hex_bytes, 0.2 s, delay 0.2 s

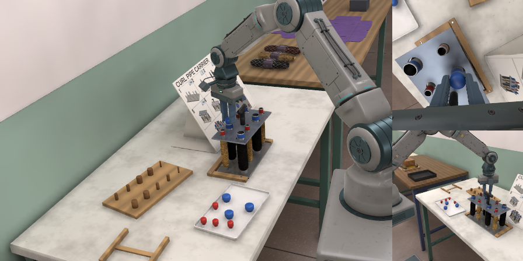R 36 731 1484, -1 100 1, -63 -1 78, 25. Base. Camera 906, -5 46 89, 99 10 0

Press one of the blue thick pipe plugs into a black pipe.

7F880480B800800800DC3800800800
